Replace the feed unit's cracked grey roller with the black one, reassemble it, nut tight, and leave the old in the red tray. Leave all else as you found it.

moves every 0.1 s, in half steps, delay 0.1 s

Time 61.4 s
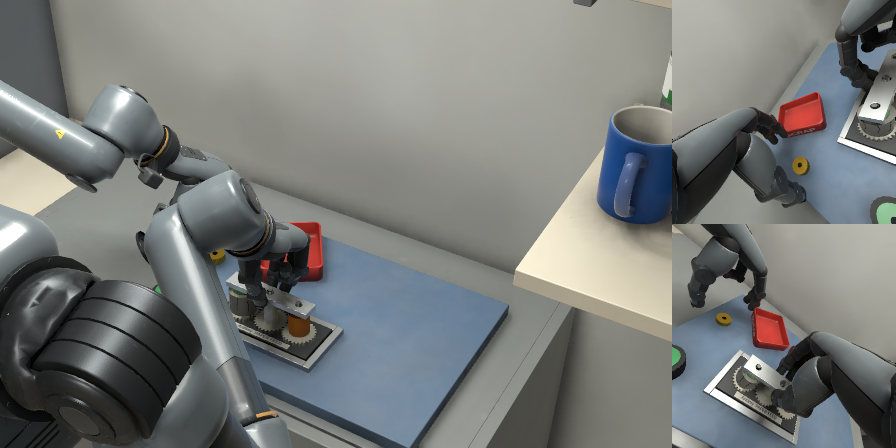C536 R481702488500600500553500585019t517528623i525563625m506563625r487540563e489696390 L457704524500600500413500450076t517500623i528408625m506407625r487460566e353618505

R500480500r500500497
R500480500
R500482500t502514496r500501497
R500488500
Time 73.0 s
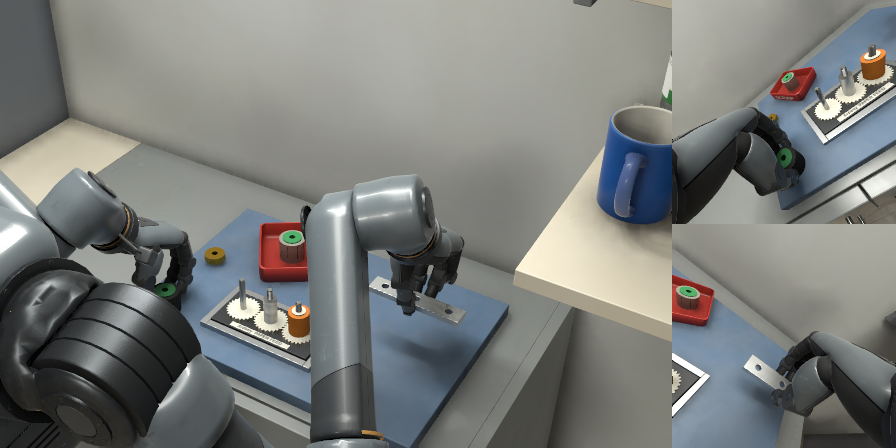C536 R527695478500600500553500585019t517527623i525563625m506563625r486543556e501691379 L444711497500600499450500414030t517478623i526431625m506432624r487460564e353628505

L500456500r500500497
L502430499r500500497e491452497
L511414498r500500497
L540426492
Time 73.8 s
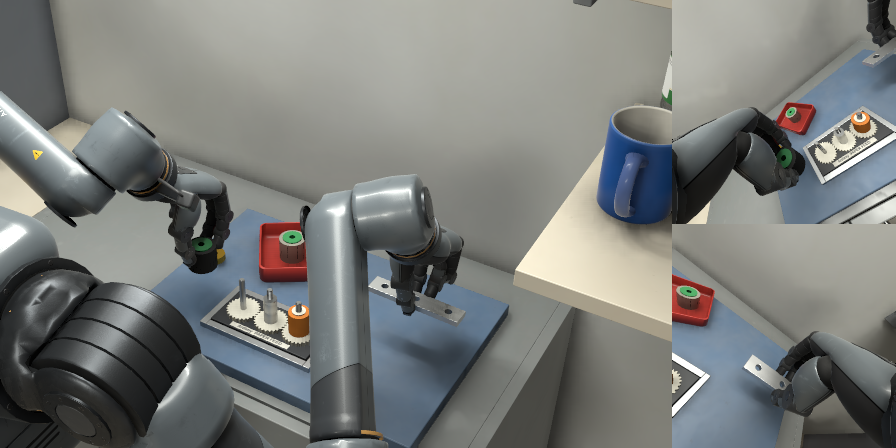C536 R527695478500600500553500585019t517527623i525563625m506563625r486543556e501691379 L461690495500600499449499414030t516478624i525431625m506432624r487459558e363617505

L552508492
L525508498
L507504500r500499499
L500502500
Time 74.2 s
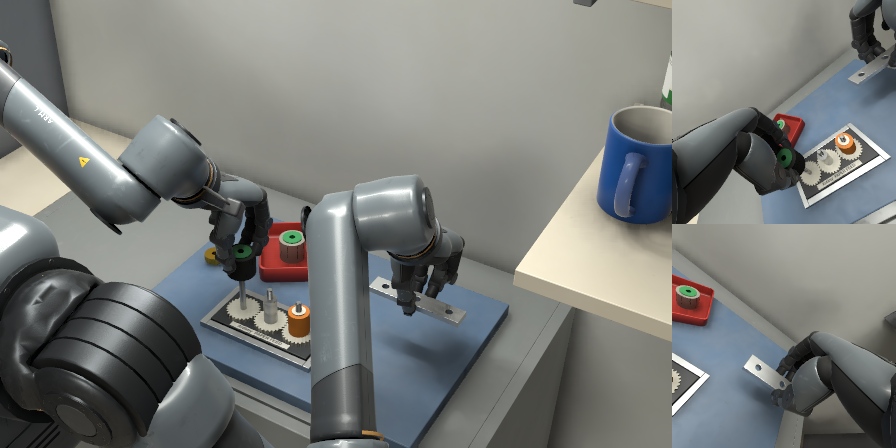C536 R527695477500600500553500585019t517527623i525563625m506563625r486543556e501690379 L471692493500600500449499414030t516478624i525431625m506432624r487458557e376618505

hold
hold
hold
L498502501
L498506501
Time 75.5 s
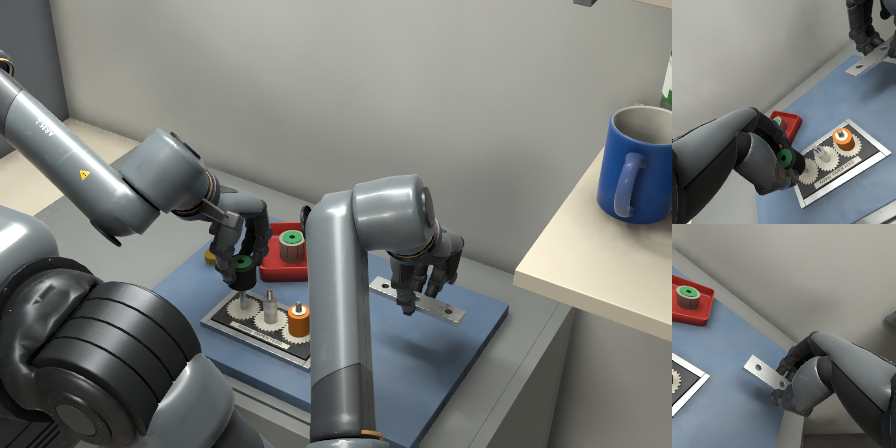C536 R527695478500600500553500585019t517527623i525563625m506563625r486543556e501690379 L471696494500600500448500414030t516478624i525431625m506432624r486457556e376621505

hold
hold
L500514500
L500528500
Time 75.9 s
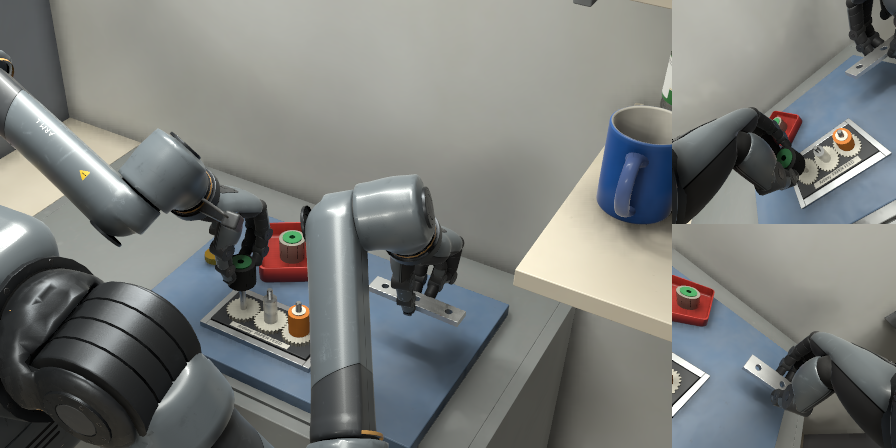C536 R527695478500600500553500585019t517527623i525563625m506563625r486543556e501690379 L471696494500600500448500415030t516478624i525431625m506432624r486457556e376621505

L498538501t503484496e507514500
Re503498498 L498540501
L500534500
L500526500
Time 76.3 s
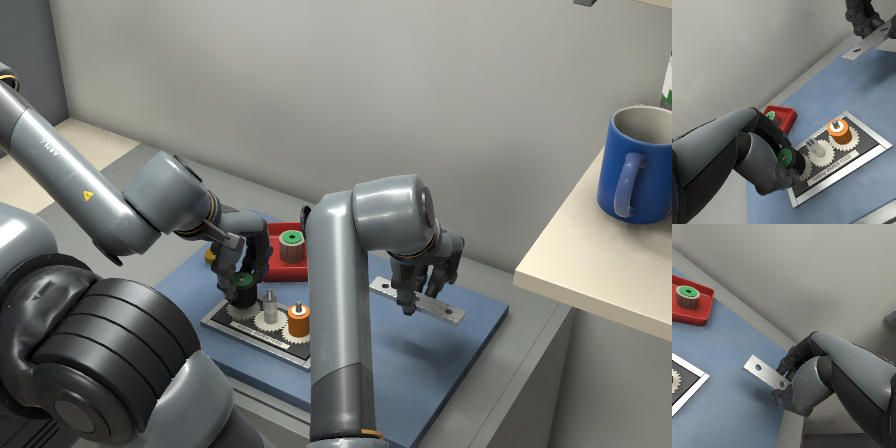C536 R527695477500600500553500585019t517527623i525563625m506563625r486543556e501690379 L470704493500600499448500414029t517478623i526431625m506433624r486457556e377625505

L500512500
L500506500
L500502500
hold
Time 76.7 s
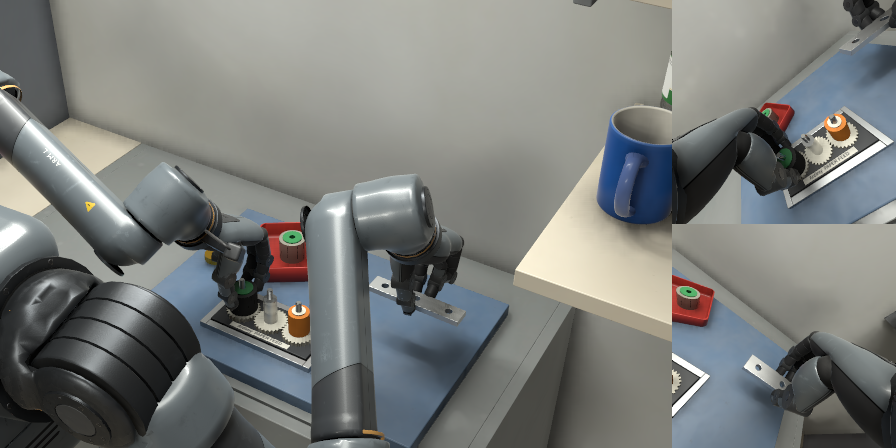C536 R527695478500600500553500585019t517527623i525563625m506563625r486543556e502690379 L470707494500600500448500414029t517478623i525431625m506433624r486457556e378627505

hold
Lt500492499i500505499m500503499
L500500500t500499500i500500501m500501500
Lt500501500i500499500m500499500
L500498500t500501500i500498500m500498500
L500494500t500502500i500498500m500497500
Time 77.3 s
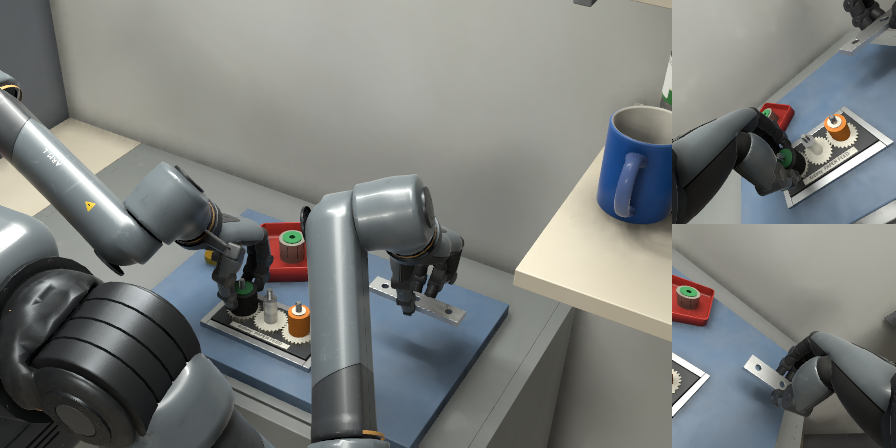C536 R527695478500600500553500585019t517527623i525563625m506563625r486543556e502690379 L471707494500600500448500414032t517480624i526430626m506432625r486457556e378627505

L500488500t500502500i500497500m500497500
Re502500499 L498476501t500508500i501491500m500490500r500501504e498480501
L496464505t500512500i501487499m500486500r500501505e489472502
L489454524500512500500t500515500i501484499m500483500r500501505e465468504
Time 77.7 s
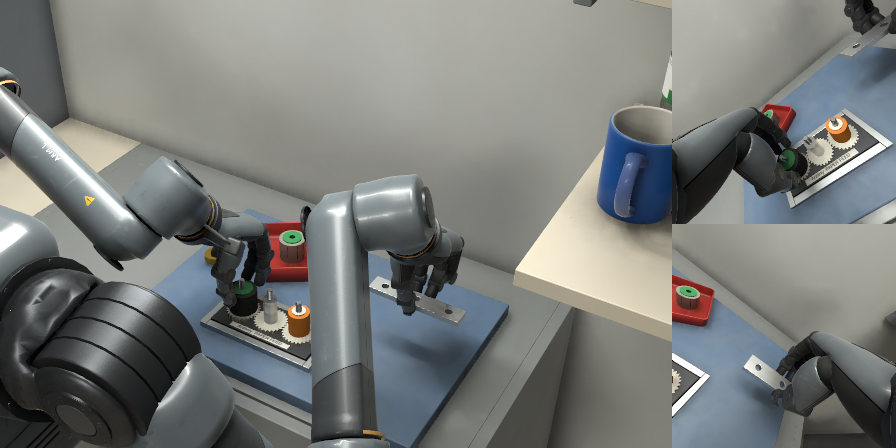C536 R527695478500600500553500585019t517527623i525563625m506563625r486543556e502690379 L470704494500600499448500414040t517483624i526426625m506427625r487458557e377625505

R496498501 L479454548500524500500t500509500m500489500r500501505e438462505
R477498506 L470468573500534500500i501495500r500501505e425466502
R455500511 L461490586500540500500i500499500r500501504e420478498
R428500519 L460500592500544500500e425482495
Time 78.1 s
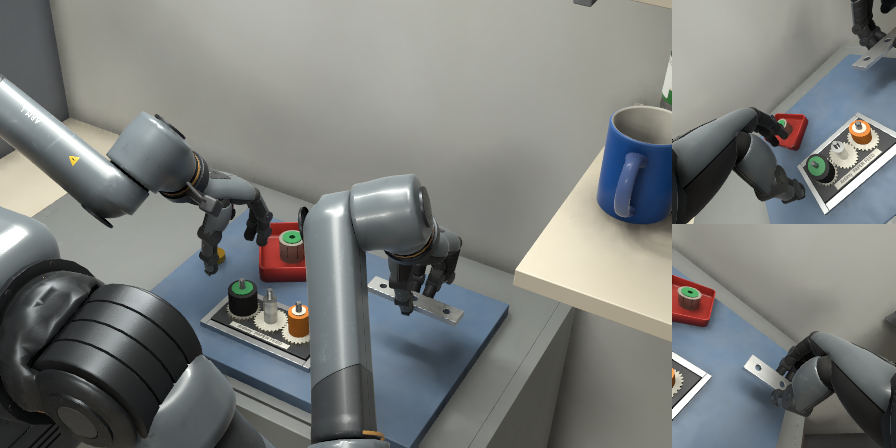C536 R525695478499600500553500585019t517527623i525563625m506563625r486543556e501691379 L466696503500600500435500424068t517496624i527411625m506411625r487459564e366618506

R406500525500498500500 L461510586500542500500e442484493
R394500525 L468534567502532499500
R392498526 L478558546502520499500
R395500527 L491560523500510500500
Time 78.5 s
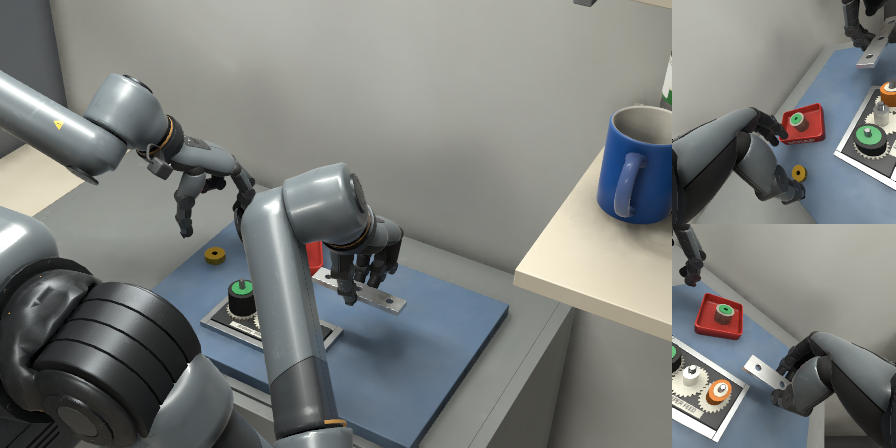C536 R506695483500600500552500585019t517527623i525563625m506563625r486543556e497693384 L458699521500600500416500446069t517496624i527411625m506411625r487460566e354616505

R401502525 L499548506
R418508518 L500528500
R441510513500498500500
R468508507 L502500499
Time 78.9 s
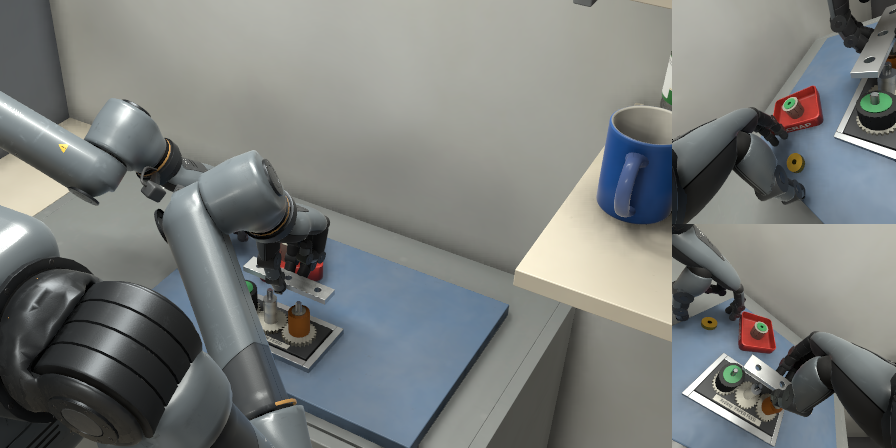C536 R485696488500600500552500585019t517527623i525563625m506563625r486543556e491695393 L457709524500600500413500450069t517496624i527411625m506411625r487460566e354622505

R489504502
R500502500499500503500
hold
hold
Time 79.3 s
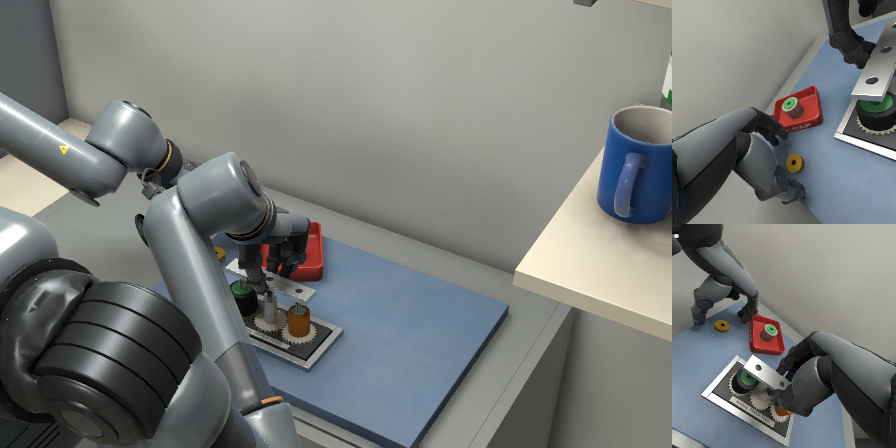C536 R481697489500600500551500586019t517527623i525563625m506563625r486543556e490695394 L457709524500600500413500450069t517496624i527411625m506411625r487460566e354623505

hold
R499502498
R499506498
R499508498
R499510498
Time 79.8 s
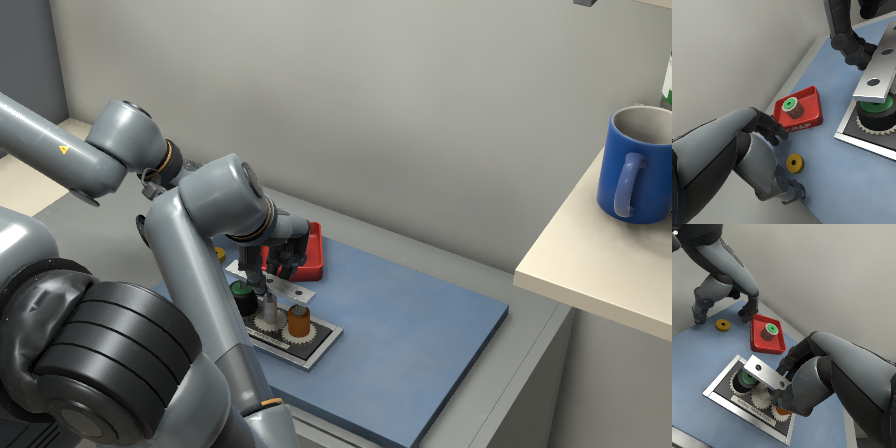C536 R481698489499600500551501586019t517527623i525563625m506563625r486543556e490696393 L457709524500600500413500450069t517496624i527411625m506411625r487460566e354623505

R499512498
R499512498
R500510500
R500510500 L499500498
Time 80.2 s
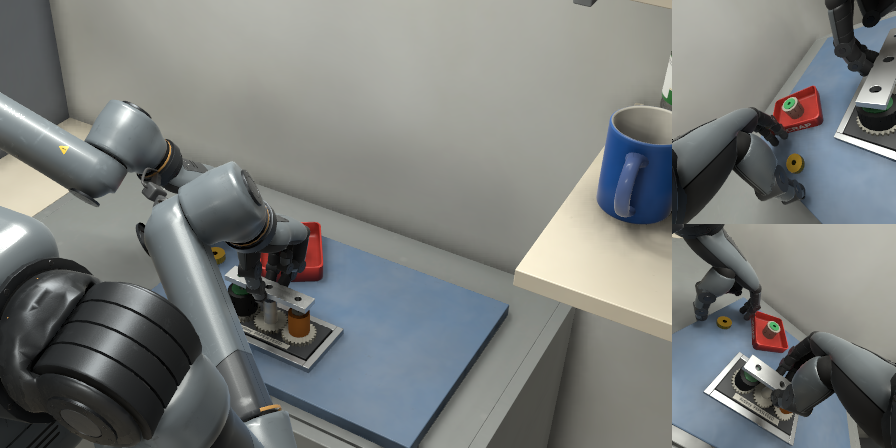C536 R481700488499600500551501586019t517527623i525563625m506563625r486543556e490696392 L457709524500600500413500450069t517496624i527411625m506411625r487460566e354623505

R500512500
R500512500t502515496i500493498m500492497
R500508500 L500500500
hold
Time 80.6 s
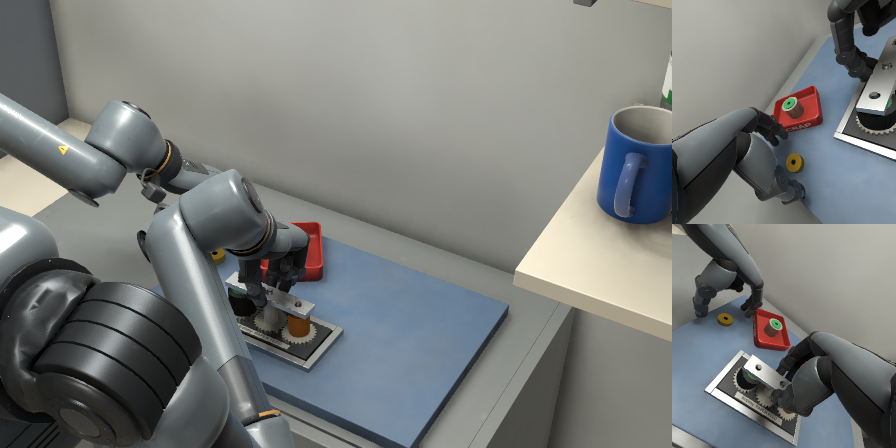C536 R481703489499600499551501586019t517527623i525563625m506563625r486543556e489696390 L457709524500600500413500450069t517496624i527411625m506411625r487460566e354623505

hold
Rt501508498i500496499m500496498 L500514500t500496500i500505500m500505500
R500500500t500501500i500499500m500499500 L502528499t500490500i499511500m500511500
R500498500t500499500i500501500m500501500 L502528499499500498500t500489500i499512500m500512500
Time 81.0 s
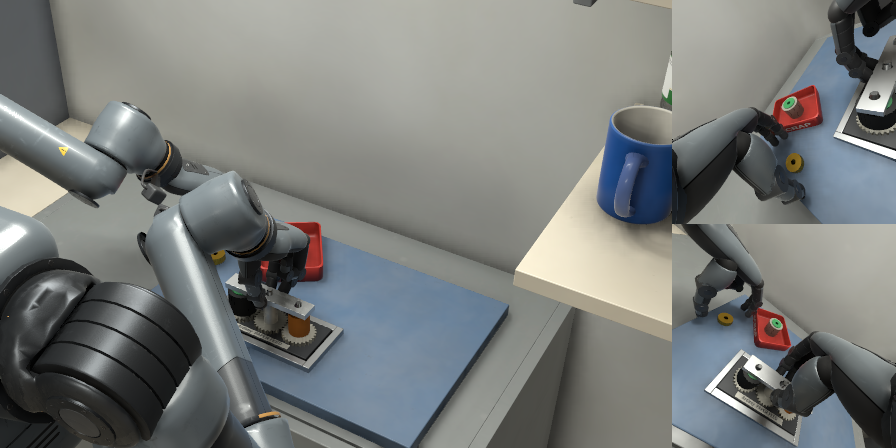C536 R481703489499600500551501586020t517527623i525563625m506563625r486543556e489696390 L457711524500600500413500450067t517496624i527412625m506412625r487460566e354624505

Rt500499500i500502500m500502500 L502520499t500490500i499512500m500512500
R500494500t500498500i500502500m500502500 L499510498t500490500i499512500m500512500
R501488497t500498500i500503500m500503500 L499504498t500491500i499512500m500512500
R502474496t500493500i501509500m500509500r500499503 Lt500490500i499512500m500513500
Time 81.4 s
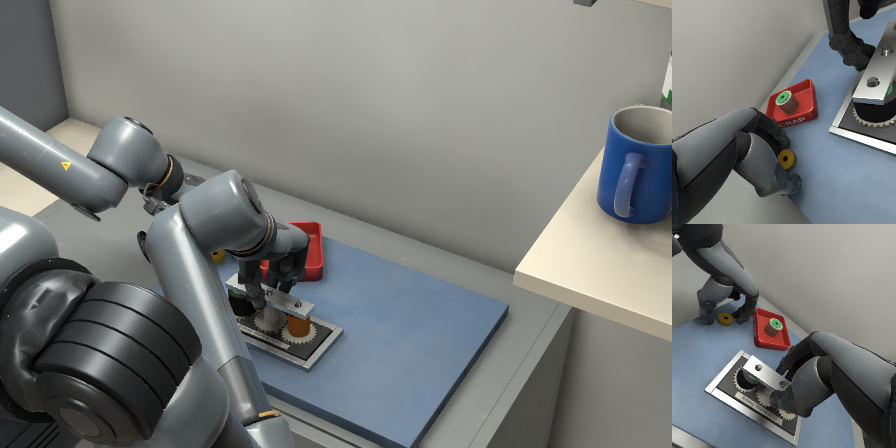C536 R481703489499600499551501586024t517525624i525565625m506565625r486543556e489696391 L457715524500600500413500450039t517483624i526427625m506427625r487460566e355627505

R511462491t500488500i501514500m500514500r500499505 Lt500490500i499506500m500508500
R533464471t500484500i502517500m500517500r500499505 Lt500489500i500500499m500506500
R559474448t500489500r500499505 Lt500497499i500503499m500502499
R572486435502500499500t500495500r500499505 Lt501492497i499507498m500505497r500500498
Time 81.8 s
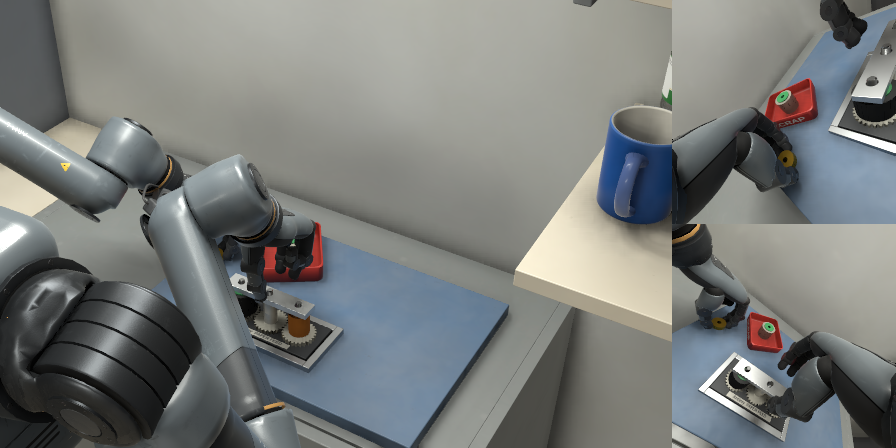C536 R484696486499600500551501586049t517514624i526579625m506579625r487542561e491696391 L457715524501600500413500450022t517475625i525435625m506437626r487460566e355627505

R576494430r500499504e519492420 L500498500t501487495i499511497m500508495r500500497
R579498428499500498500r500499503 L500482500t501487496i499508498m500507497
R579498428 L500458500t501486497i499508498m500507498r500500497
R579498428 L502432499t501485497r500500497e493446497
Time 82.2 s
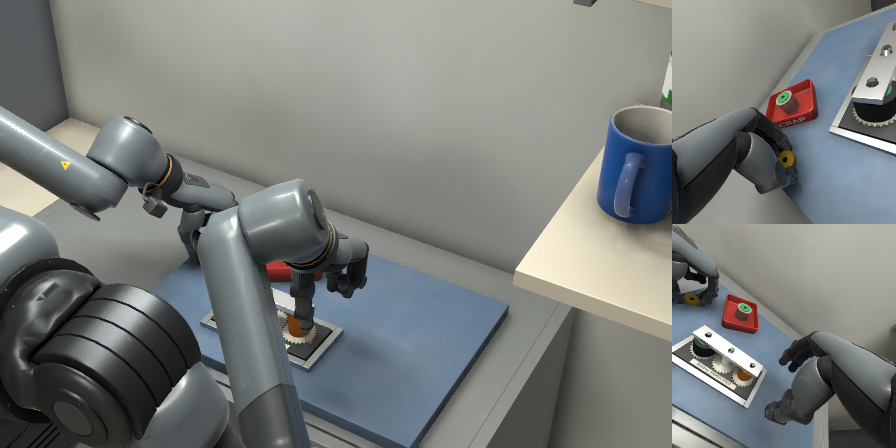C536 R501694471500600500551500586060t517509624i527585625m506585625r487540566e494694374 L457714524500600500413500450020t517475623i525437624m506438624r487460564e354626505

R579498431 L504414495500496500500e494436494
R577500432 L513424479500478500500t501484496i499509498m500507497r500500497e502458496
R574502434 L523446463498458501500m500508497
R558506447 L533470449499442503500t502484496r500499497
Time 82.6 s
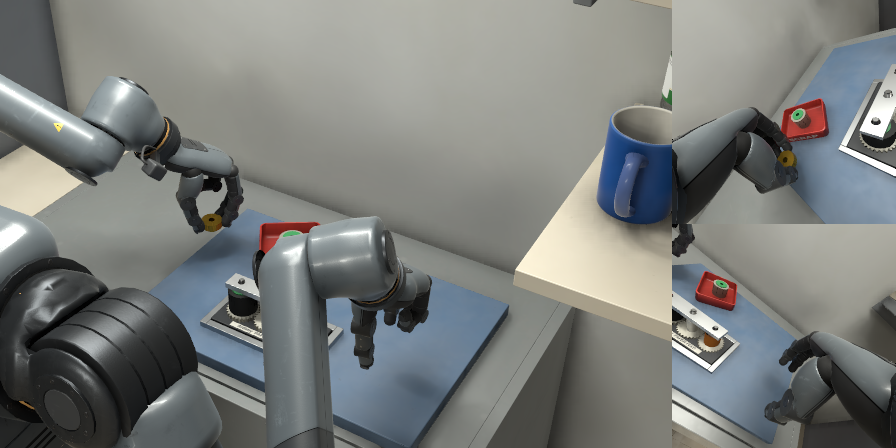C536 R518694455500600500551500586060t517509624i527585625m506585625r487540566e493692358 L458698522501600500417501444020t517475624i525437625m506438625r487460560e353616505

R540512463 L540490442501432502500i499509497
R524510482 L544498437500426500500e604512500
R508504494 L543498435500424500500r500499499
L544498432501424502500
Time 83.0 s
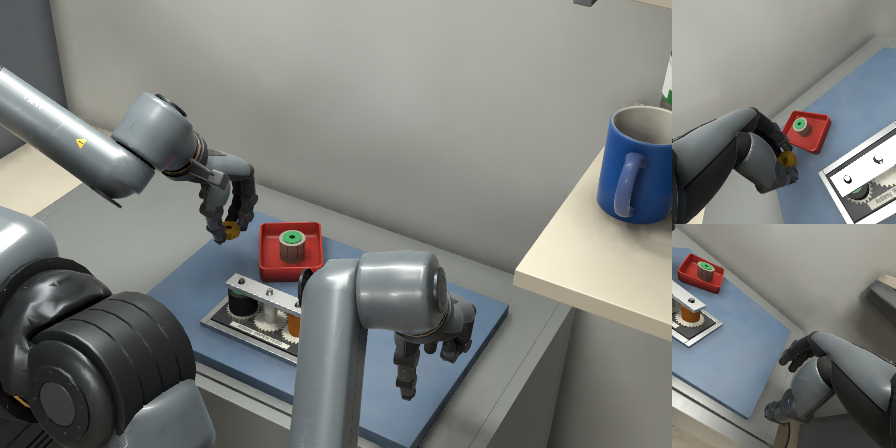C536 R527695447500600500551500586060t517509624i527585625m506585625r487540566e490691351 L466694510501600499454500411020t517475624i525437625m506439625r487459558e369618506

L545498434501426502500
L543498435500428500500e611522462
Re497500499 L542500436498432501500
R500500500 L534504446498452501500
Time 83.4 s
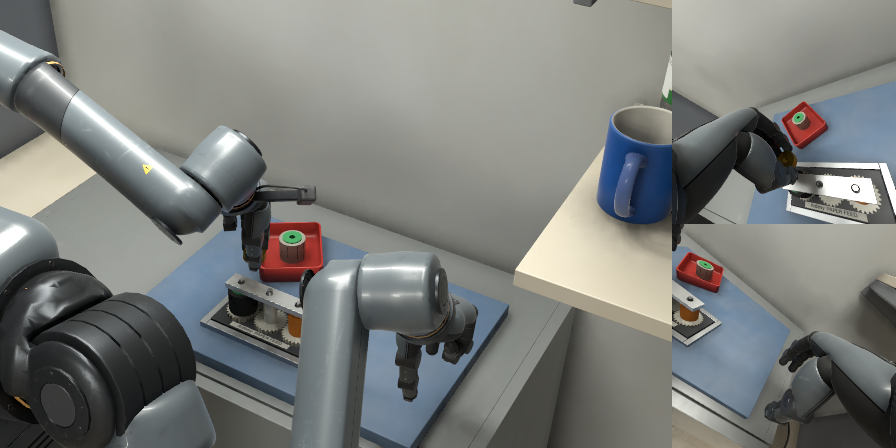C536 R527695447500600500551500586060t517509624i527585625m506585625r487540566e491691351 L476694496501600500508500400020t517475624i525437625m506439625r487458557e394623500

R500500500502500499500 L522510461500474500500
L510512479
L504504495500498500500
hold
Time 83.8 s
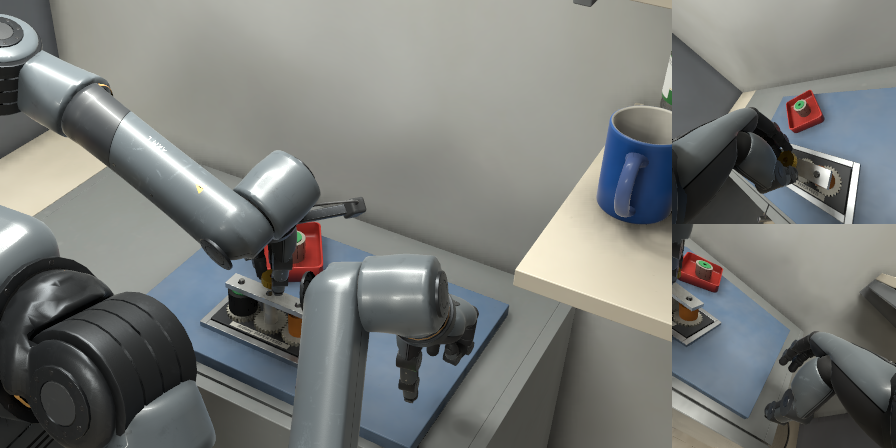C536 R528695446500600500551499586060t517509624i527585625m506585625r487540567e490690351 L481695487500600500532500405020t517475624i525438625m506439625r487458557e406626493

L500500500500500500500
hold
L500498500
hold
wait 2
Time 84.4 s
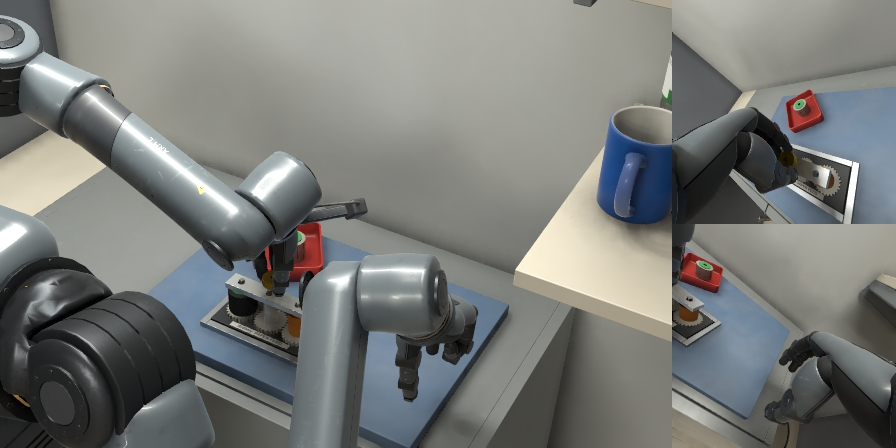C536 R528695447500600501551499586060t517509624i527585625m506585625r487540567e490691351 L481695487500600500532500405020t517475624i525438625m506439625r487458557e406626493

L497504502
L495506503
L494508506
L494508506
L493508504
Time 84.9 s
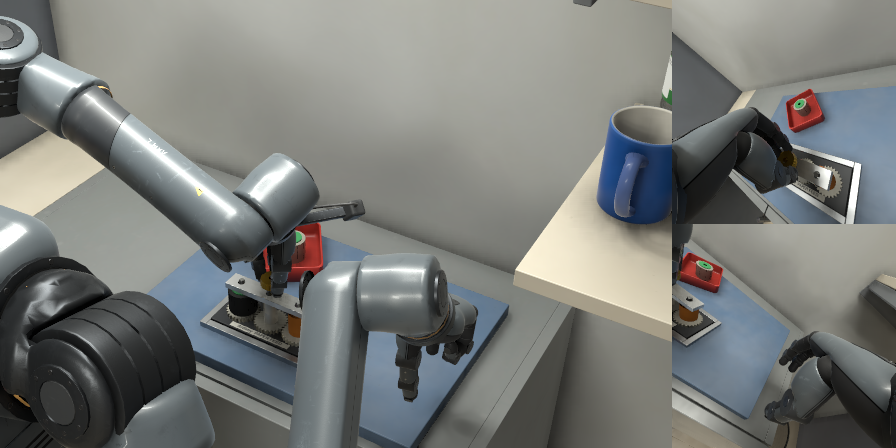C536 R528695447500600501551499586060t517509624i527585625m506585625r487540566e490691351 L481696488500600500532500405020t517475624i525438625m506439625r487458557e406627493

L492508503
L494508502
L497508502
L498508501
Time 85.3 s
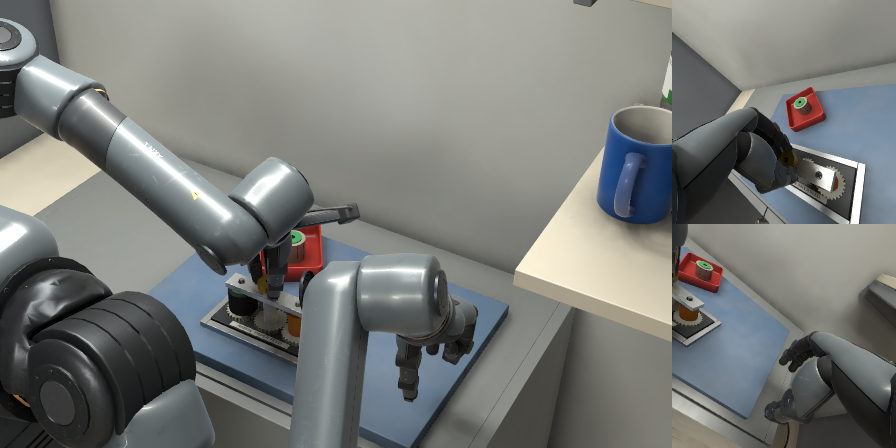C536 R528695447500600501551499586060t517509624i527585625m506585625r487540566e490691351 L480698489500600500532500405020t517475624i525438625m506440624r487458557e405627494

L498498501m500505498r500499499
L498498501
hold
hold
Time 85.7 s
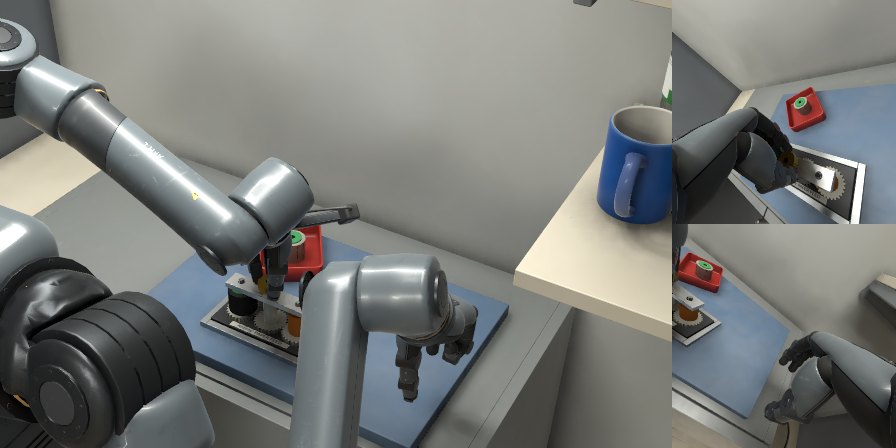C536 R528695447500600501551499586060t517509624i527585625m506585625r487540566e490691351 L480698489500600500532500405020t517476624i525438625m506440624r486457556e405628494

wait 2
L498502501t502481495
L500502500500504500500
L500502500500530500500
L501502502500560500500i499509497
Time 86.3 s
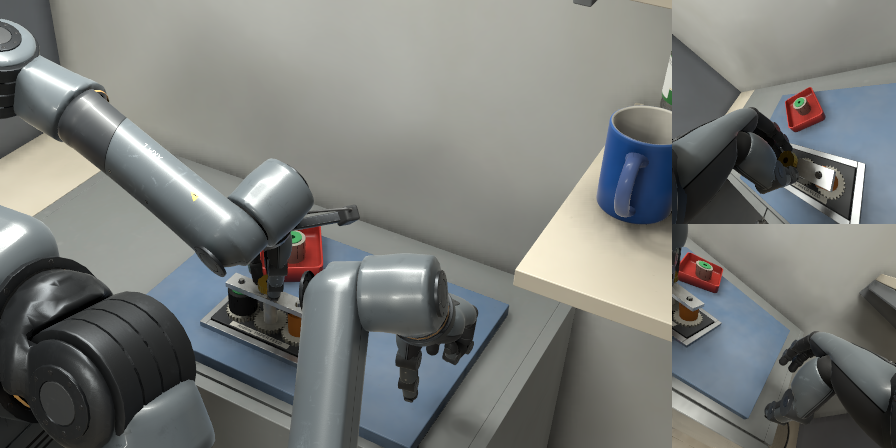C536 R528695447500600501551499586060t517509624i527585625m506585625r487540566e490690351 L480698489500600500528500404020t517475624i525438625m506440624r486457556e405628494

L501502502500584500500e443470533
L499502503500602500500
L499502503500608500500e418468533
L499502503499610498500
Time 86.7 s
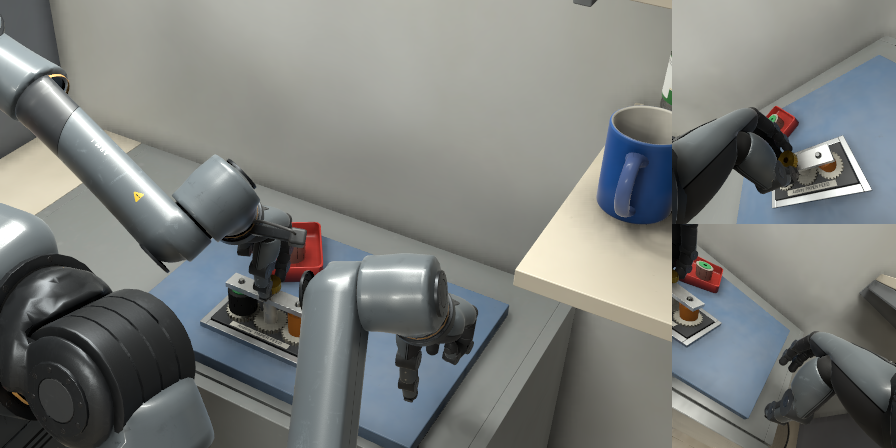C536 R528695446500600501551499586060t517509624i527585625m506585625r487540566e489690351 L480698489500600500463500407020t518475624i525438625m506440624r486457556e394622500

L499502503499608498500e424476520
L498502501500608500500
L498502501500608500500
L499502503498602501500e495436489
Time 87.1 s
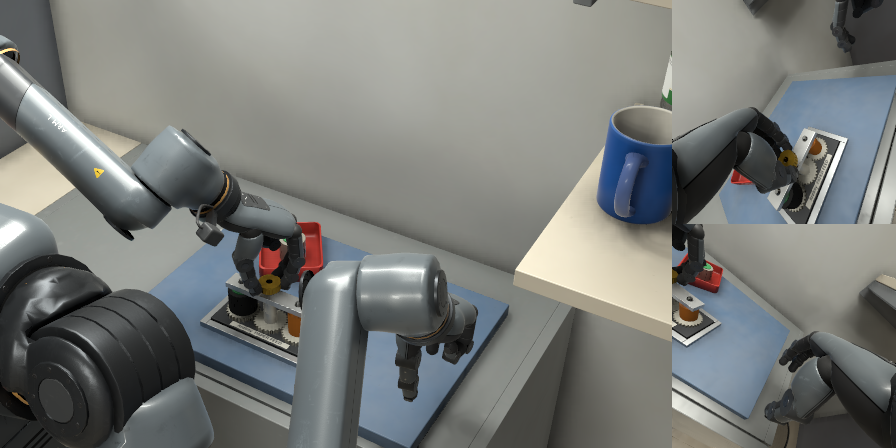C536 R528695447500600501551499586060t517509624i527585625m506585625r487540566e489690351 L480699488499600500407500463019t518475624i525437625m506440624r486457556e378616504

L499500506499576498500
L499498506499546498500t499483495i499511497
L499498506500532500500
L501498509502528499500
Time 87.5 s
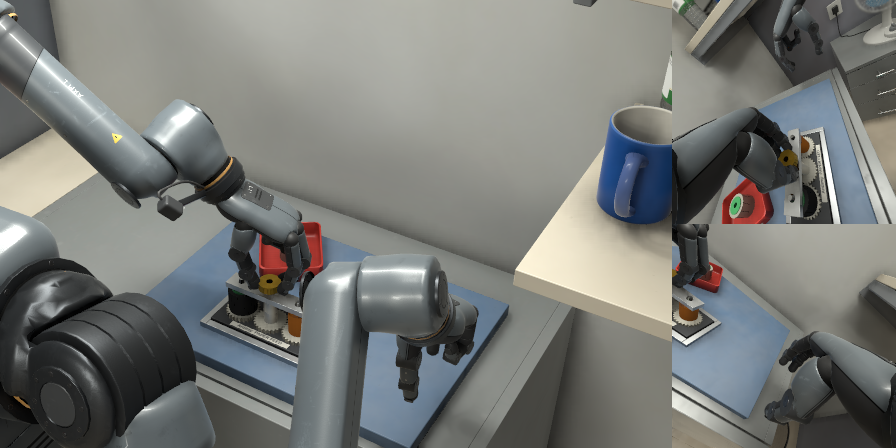C536 R528695446500600501551499586060t517509624i527585625m506585625r487540567e490691351 L480699488500600499401500513020t518474623i525437625m506439624r486457556e380604501

L502500506502526499500e524480486
L501500502502528499500e494530513
L498502501501530502500
L499502503501540502500
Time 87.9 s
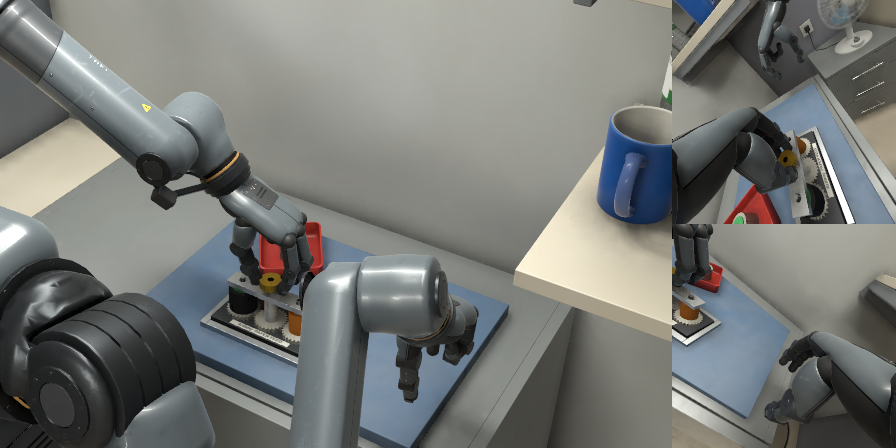C536 R528695446500600501551499586060t517509624i527585625m506585625r487540567e490690351 L480699488501600500406501533020t517474623i525437625m506439625r486457556e384600499

L499502503501558502500e489596524
L499502503498574501500
L498502501498586501500e539578498
L499502503501600502500
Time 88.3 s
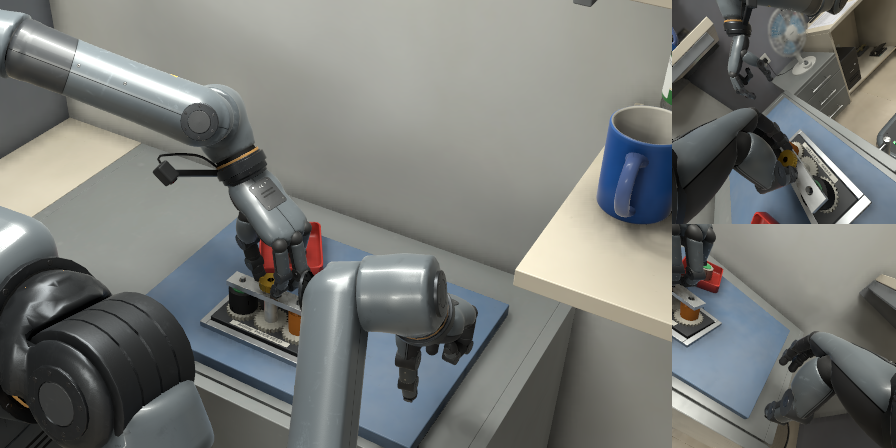C536 R527695446500600501551499586060t517509624i527585625m506585625r487540567e490691351 L480698488500600500431500572019t517474623i525437625m506439625r486457556e381619504

L501502502501606502500e590546466
L500502500500608500500
L500502500501610502500e606516439
L498502501503608501500
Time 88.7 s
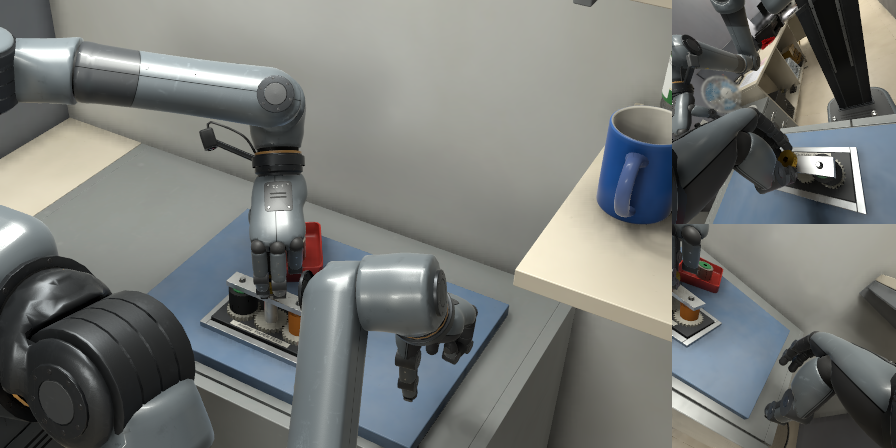C536 R527695447501600501551499586060t517509624i527585625m506585625r487540567e490690351 L480699488501600499503501600019t516474623i525437625m506439625r486457556e398630498

L501500502503592501500
L501500502503570501500
L501500502503542501500
L501500502501516502500
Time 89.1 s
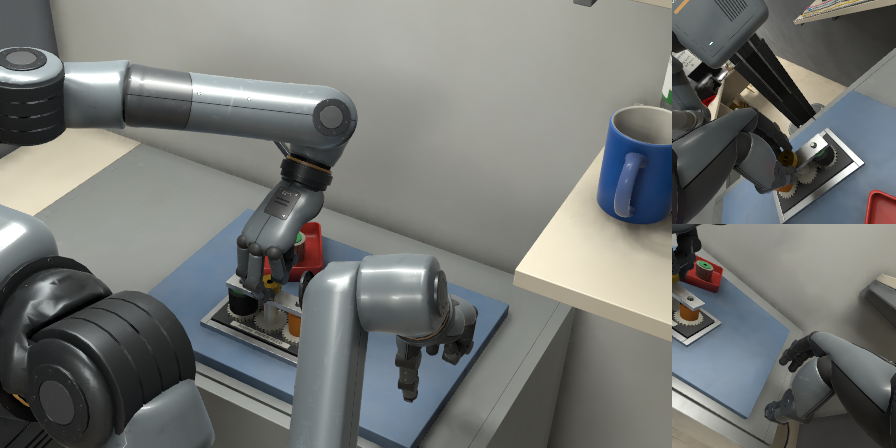C536 R528695446500600501551499586060t517509624i527585625m506585625r487540566e490690351 L480699488501600499560500580020t516474623i525437625m506439625r486457556e414632486

Lt502483496
hold
L501500502502500499500t502485497i499510497
L501500502502496499500t501493499i500505499m500503499
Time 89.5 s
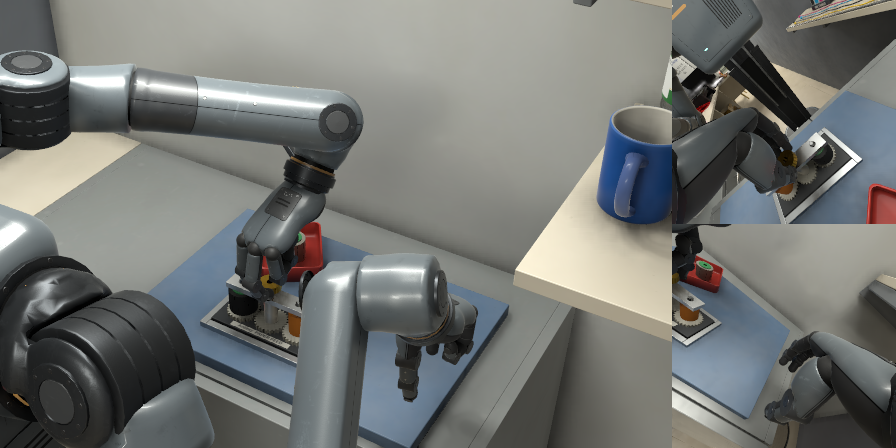C536 R528695447500600501551499586060t517509624i527585625m506585625r487540567e490690351 L480699488500600499563501578020t516474623i525437625m506439625r486457556e416632484

L501500502502488499500t500500499i500499500m500499500
L501500504500466500500t500501500e480494521
L499500503500438500500t500502500i500498500m500499500
L499500503500412500500t500502500i500498500m500499500e424492558
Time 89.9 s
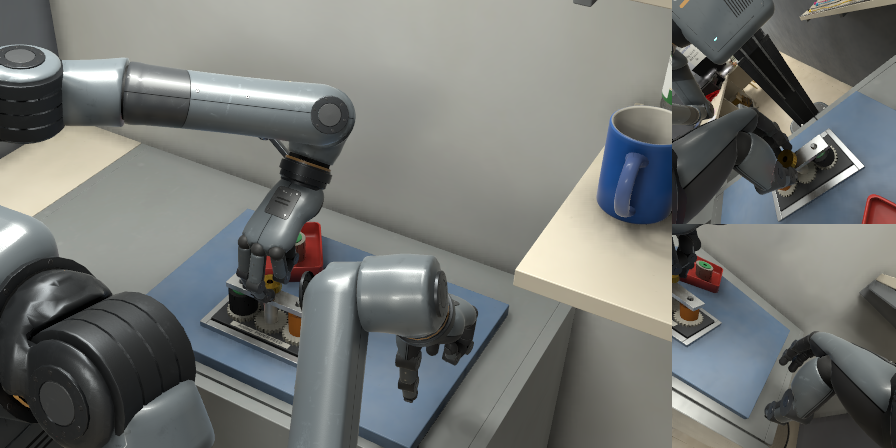C536 R528695446500600501551499586060t517509624i527585625m506585625r487540566e490691351 L480699488500600500548500588024t516476623i525435625m506436625r486457556e414631487

L498498504499392498500t500504500i500497500m500497500
L498498504499384498500t500503500i501493499m500493499r500502504e388478563
L497498502497382499500t501500500r500503506
L498496501497386499500t501498500r500502508e404454536
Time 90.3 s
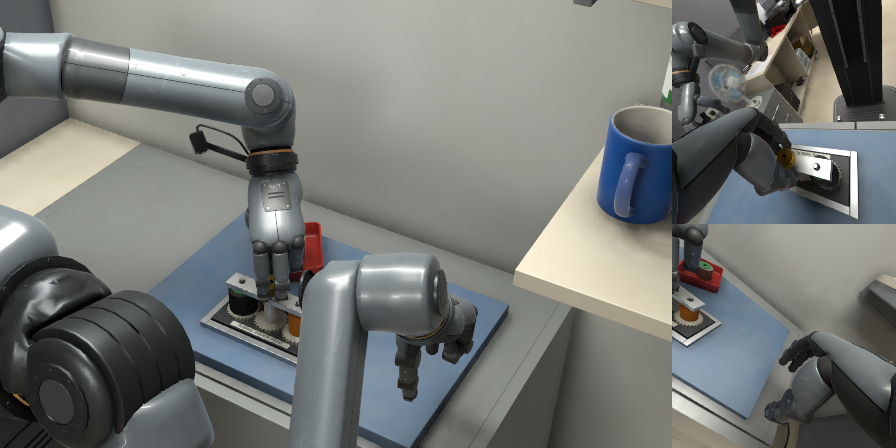C536 R527695447500600501551499586060t517509624i527585625m506585625r487540566e490690351 L479699489500600501471499596032t516479624i526430625m506430625r487458558e395629499

L499496498498398497500i500501500m500499500
L501496497498412497500m500501500r500500504e457424504
L499498496499440498500r500500503
L499498498499464498500
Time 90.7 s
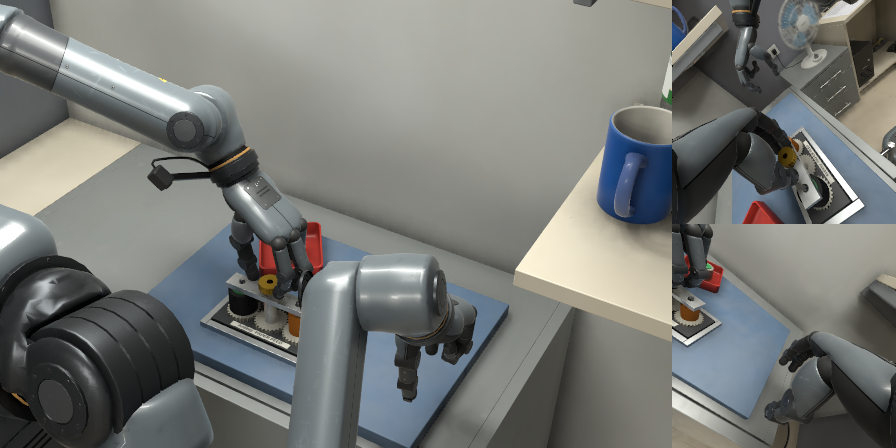C536 R527695447500600501551499586060t517509624i527585625m506585625r487540567e489690351 L479698488500600500415500553032t517477624i526429625m506429624r487460565e380616504

L500500500499472498500
L501500502499474498500
L500498500500476500500
L501498497500476500500e535428467
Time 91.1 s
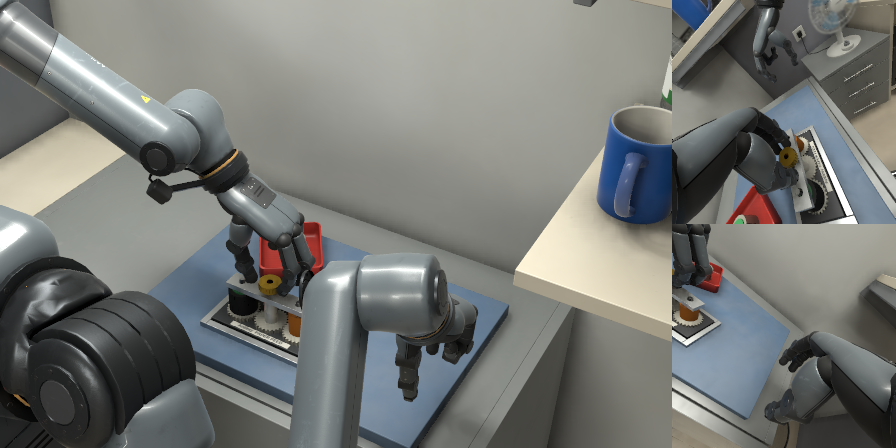C536 R528695447500600500551499586060t517509624i527585625m506585625r487540567e490691351 L479698488500600500406500534031t517477624i526429625m506429624r487460567e380606502

L499500496500476500500e522456478
L498502497498476501500e476522514
L497502499498474501500e456560532
L496500505500456500500
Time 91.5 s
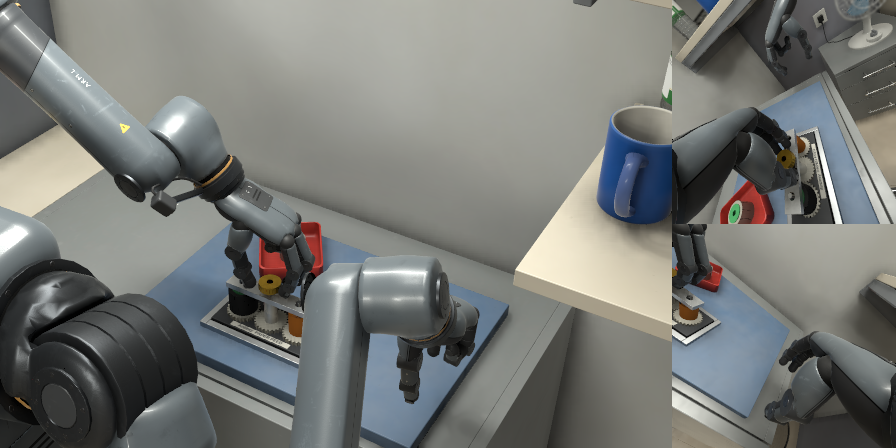C536 R528696446500600501551499586060t517509624i527585625m506585625r487540567e490691351 L479699487499600499401499516031t517477624i526429625m506429624r487460567e382599499

L498500501500436500500
L503500501502426499500
L504500499502410499500e513554506
L503500498500394500500
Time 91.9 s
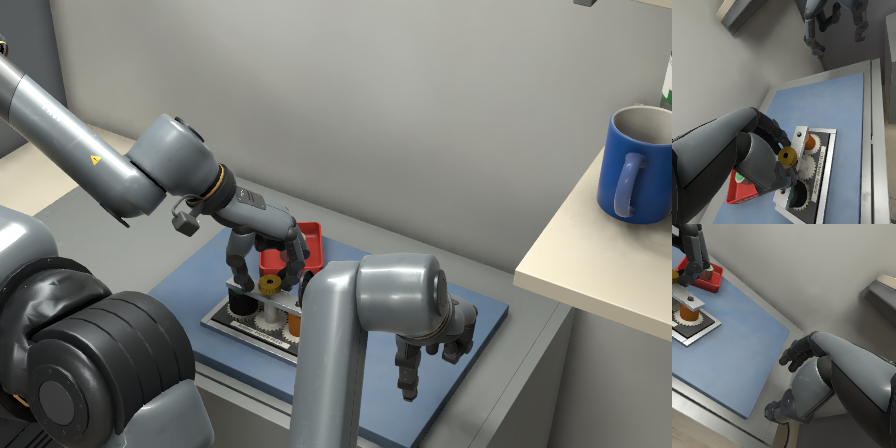C536 R528695447500600501551499586060t517509624i527585625m506585625r487540567e490691351 L479698488499600500405499467031t517477624i526429625m506429624r487460567e375615505

L502500499500386500500e570528487
L502500499500382500500
L503498498500382500500e591530470
L502500496501382502500
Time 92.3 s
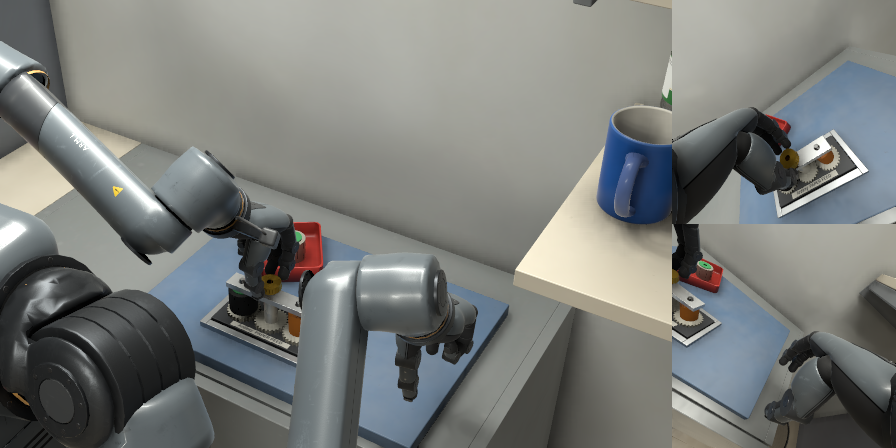C536 R528695447500600500551499586060t517509624i527585625m506585625r487540567e490690351 L479698488501600499463499407031t517477624i526429625m506429624r487460567e387623502

L502500499502400503500
L501500497499424503500e555524468
L499500498499456503500
L499500498501484502500
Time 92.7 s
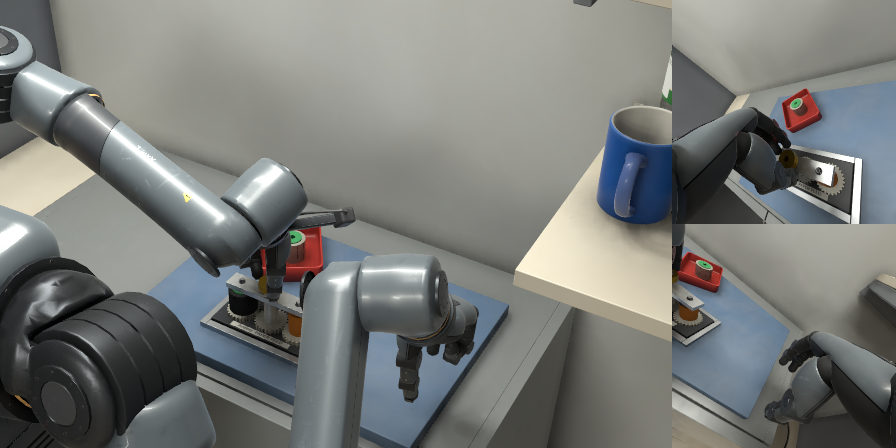C536 R528695447500600501551499586060t517509624i527585625m506585625r487540567e490691351 L480698488500600499530499404031t517477624i526429625m506429624r487460567e403630495

hold
hold
L500500500500508500500t500499500i500501500m500501500
L500500500500518500500t500494500i499506500m500506500
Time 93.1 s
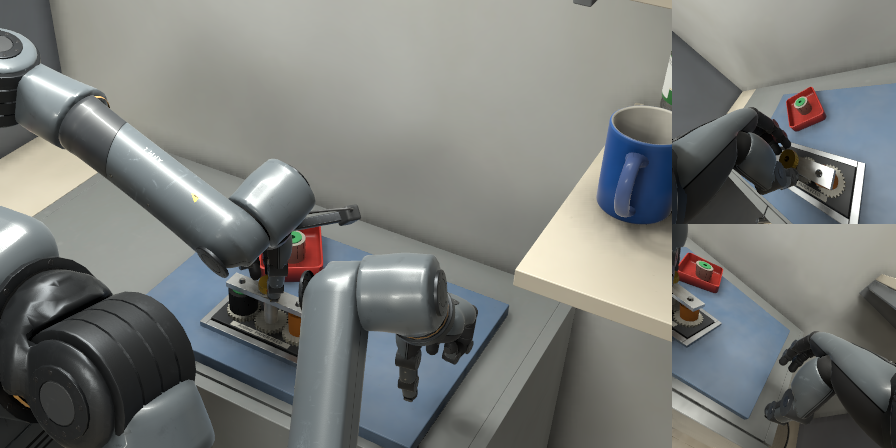C536 R528695447500600501551499586060t517509624i527585625m506585625r487540566e490691351 L480698488500600500532500405031t517477624i526429625m506429624r487460567e405630494

L500500500500542500500t500488500i499511500m500512500
L498500501500568500500t500498500i500501500m500501500e453470527
L497500502499592498500t501495498i500500499m500499499r500500498
L496502501500610500500t501488496i500503498m500500498r500500497e416466537
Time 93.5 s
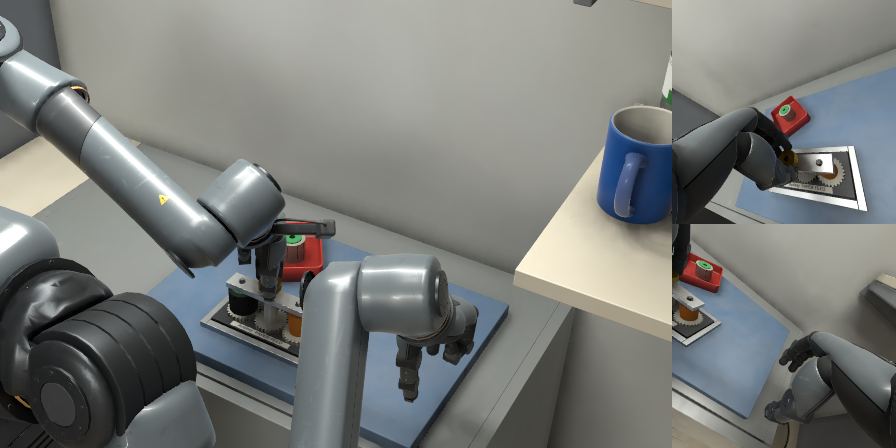C536 R528695446500600501551499586060t517509624i527585625m506585625r487540566e490691351 L480698488500600500493500400023t517474624i525433625m506435625r487460567e399627498

L497500499500618500500t501485495i500506498m500504497
L497500502500618500500t500487496r500500497e409472525
L497500502499618498500t500486496i499510498m500507498r500500497
L497498502499612498500r500500497e450458505
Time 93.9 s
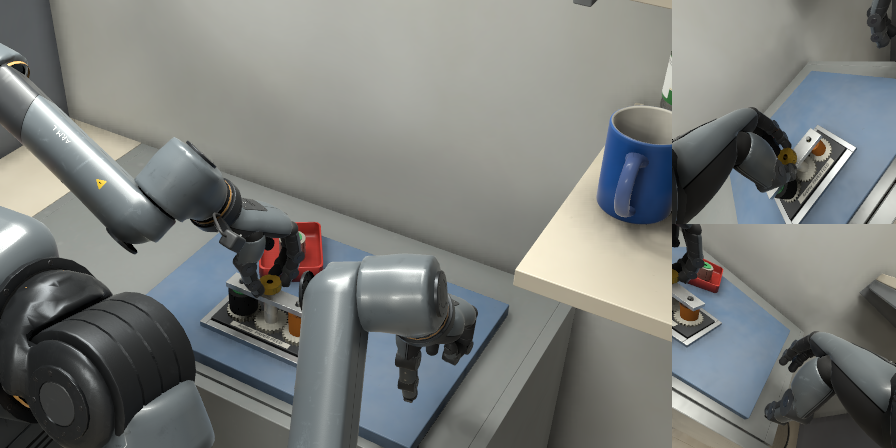C536 R527695447500600501551499586060t517509624i527585625m506585625r487540567e490691351 L479698488499600500419500442020t518470623i525432624m506434623r487460563e381620504

L497496502499584498500r500500497
L499498503499554498500r500500497
L499498503500540500500
L498496501500536500500r500499498
